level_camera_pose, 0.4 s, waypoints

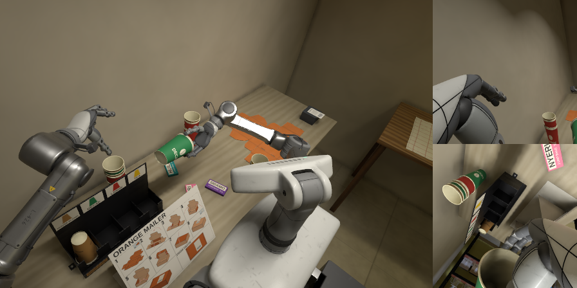R -39 718 748, -71 -21 -67, -13 98 -17, 75, tips 11 5 134, 26 96 136, 7 97 135, -11 93 131. L -257 559 597, 36 78 51, 21 46 -86, 104, tips 9 10 133, 26 -111 135, 7 -113 136, -11 -44 71. Base. Camera 1164, 9 69 72, 99 -12 0
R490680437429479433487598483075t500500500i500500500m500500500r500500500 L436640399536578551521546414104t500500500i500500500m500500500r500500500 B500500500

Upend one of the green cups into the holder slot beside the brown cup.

R466676426436439454455579458060t498504500i499496500m500498500r500499500 L435640399535578551521547414104i500498500
